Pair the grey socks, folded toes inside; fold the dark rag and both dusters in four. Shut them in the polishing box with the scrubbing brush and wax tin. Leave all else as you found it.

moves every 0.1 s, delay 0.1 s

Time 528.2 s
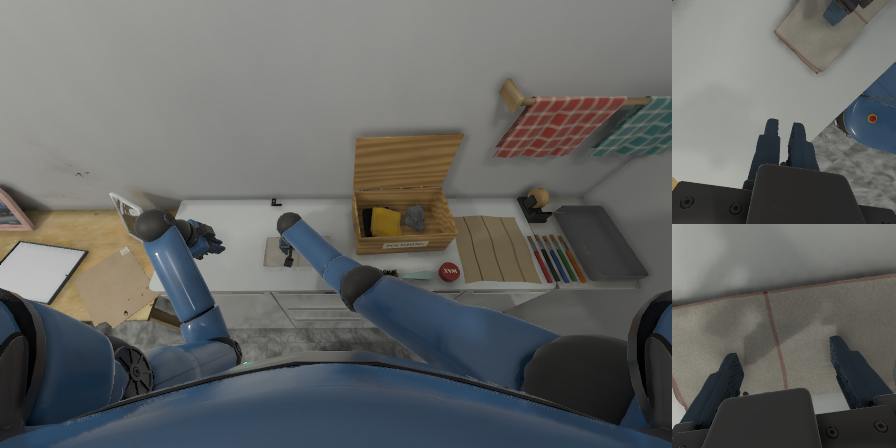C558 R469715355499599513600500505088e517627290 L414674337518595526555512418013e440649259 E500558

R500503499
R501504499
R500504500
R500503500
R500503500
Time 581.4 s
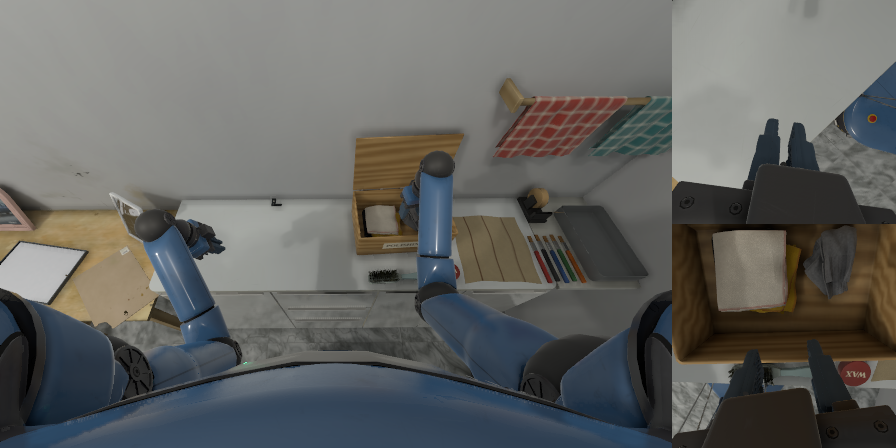C558 R562669364498600510597499525046e559640286 L414674337518595526555512418013e440649258 E500558

R500503477501484497500
R501504478501483497500
R501505480500483497500
R500505481499484498500
R500506482499484499500
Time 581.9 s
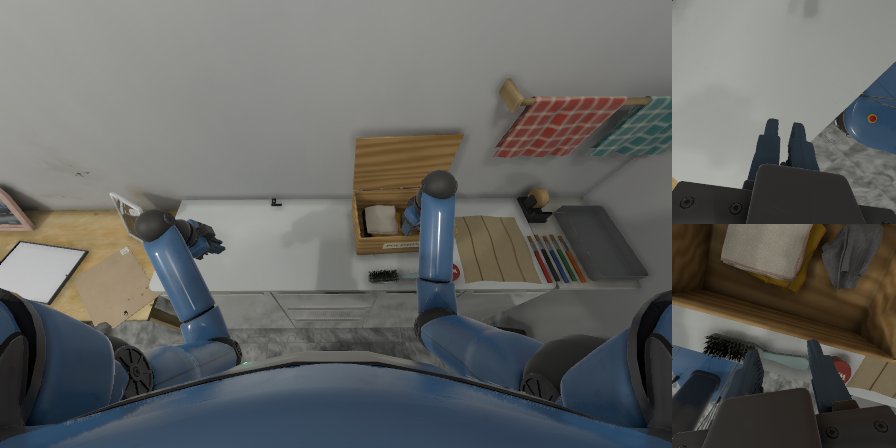C558 R562671352500599511584494554046e558646274 L414674337518595526555512418013e440649259 E500558

R500508483499483499500
R500510483498483498500
R500511483498484498500
R500512484499484498500
R500512485499484499500
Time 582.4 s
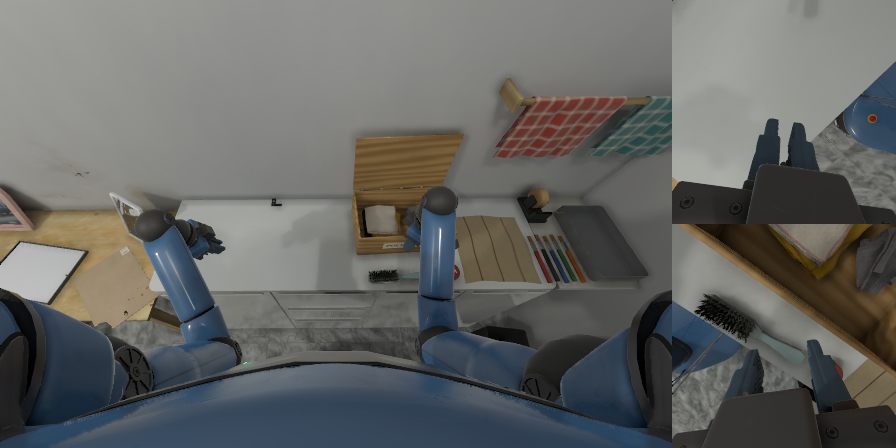C558 R562676343500600509563493578046e558648265 L414674337518595526555512418013e440649258 E500558

R500512487498483499500
R500513489498483498500
R500515489498484499500
R500517489498484500500
R500519489498484499500
